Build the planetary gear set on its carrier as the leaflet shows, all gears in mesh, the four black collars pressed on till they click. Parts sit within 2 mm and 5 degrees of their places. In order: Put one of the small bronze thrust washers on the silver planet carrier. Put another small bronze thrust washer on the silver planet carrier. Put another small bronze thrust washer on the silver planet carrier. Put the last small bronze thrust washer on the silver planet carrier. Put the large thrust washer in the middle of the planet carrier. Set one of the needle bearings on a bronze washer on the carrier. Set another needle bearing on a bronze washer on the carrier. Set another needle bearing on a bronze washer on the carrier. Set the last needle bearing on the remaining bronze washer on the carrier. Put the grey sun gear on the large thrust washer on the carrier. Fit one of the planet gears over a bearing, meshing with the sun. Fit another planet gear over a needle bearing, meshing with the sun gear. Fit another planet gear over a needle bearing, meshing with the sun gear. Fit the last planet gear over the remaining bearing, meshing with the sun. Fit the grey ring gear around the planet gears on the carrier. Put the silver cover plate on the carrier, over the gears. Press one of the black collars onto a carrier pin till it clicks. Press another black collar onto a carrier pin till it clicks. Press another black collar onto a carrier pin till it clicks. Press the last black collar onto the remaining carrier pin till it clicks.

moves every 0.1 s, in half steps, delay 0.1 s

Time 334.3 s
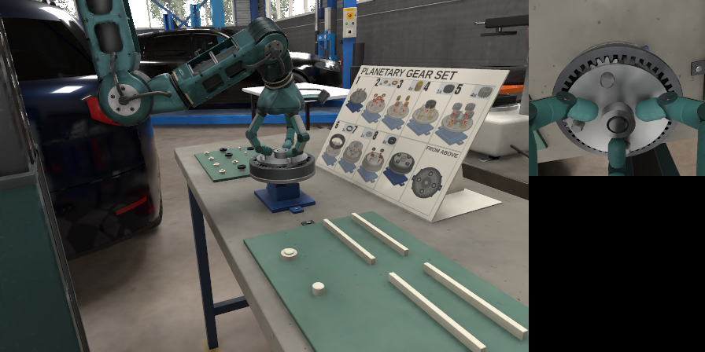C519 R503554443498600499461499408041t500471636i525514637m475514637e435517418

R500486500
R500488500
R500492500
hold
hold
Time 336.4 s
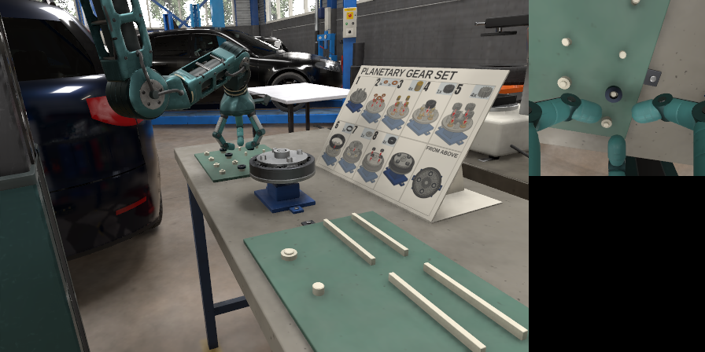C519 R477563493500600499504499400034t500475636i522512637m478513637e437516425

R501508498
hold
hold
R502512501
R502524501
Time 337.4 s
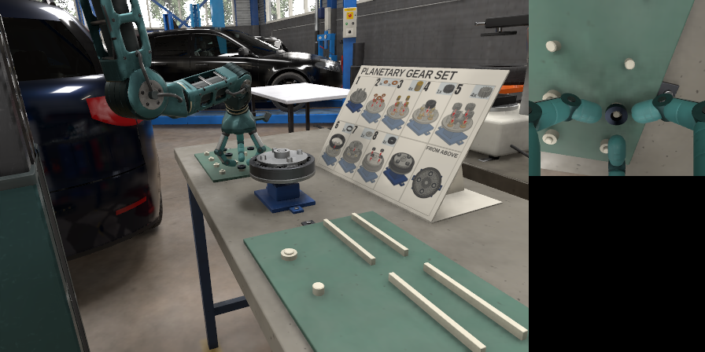C519 R477575494500600500505500400034t500475636i522512637m478513637e436516425

hold
hold
Rt500503500i497499500m503499500
Rt500505500i496497500m504497500
R500502500t500505500
Rt500504500i496497500m505497500
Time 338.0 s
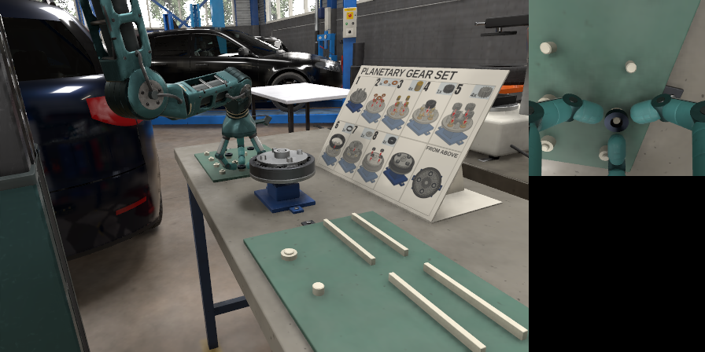C519 R477576494500600500505500400029t500477636i520511637m480512637e436516425

Rt500503500i496497500m504497500
Rt500503500i496497500m504497500
Rt500503500i498499500m502499500
Rt500502498i496498497m504498497
Rt500507494i488493490m512493490
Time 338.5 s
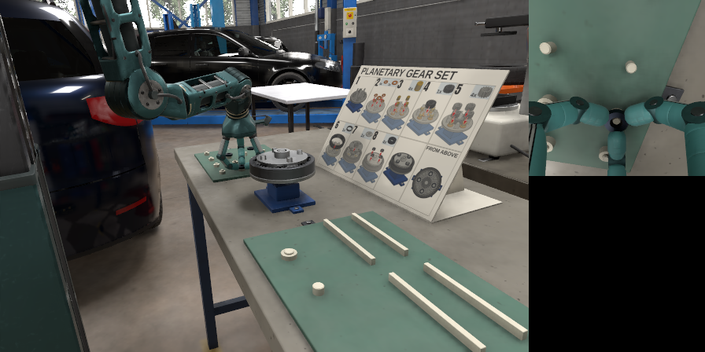C519 R477577494500600500505500400019t500482637i515509637m484509637e436516425

Rt500512490i481489484m519489484
R500496500t500514490i480489484m520488483
R500482500
R501464496
R503438486500502500500
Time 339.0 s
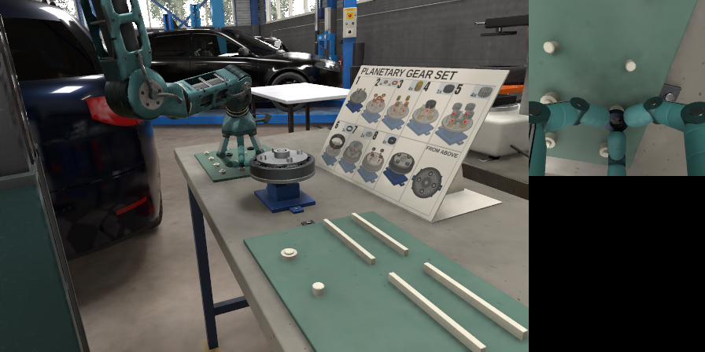C519 R477574494500600500505500400018t500483636i515508636m485509636e436516425

R507420471500504500500
R515418450500506500500
R520428430499508502500
R522440419499508502500
R526454409497508501500
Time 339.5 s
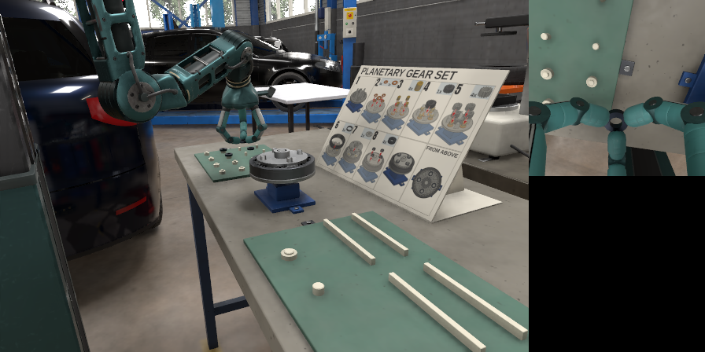C519 R480555481500600501500501400018t500483636i515508636m485509636e434516421

R527466405498508499500
R528476402498508499500
R530486398497508501500
R530494398497506501500
R530504404498506499500
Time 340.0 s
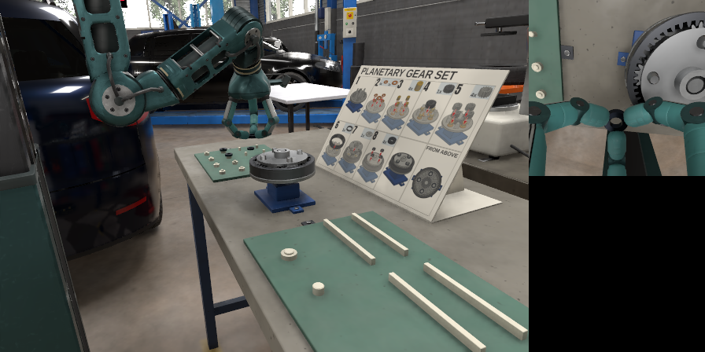C519 R488547456500600501493501400018t500483636i514508636m485509636e430517417

R525514416498506499500
R518520441
R510520467
R505514487
hold
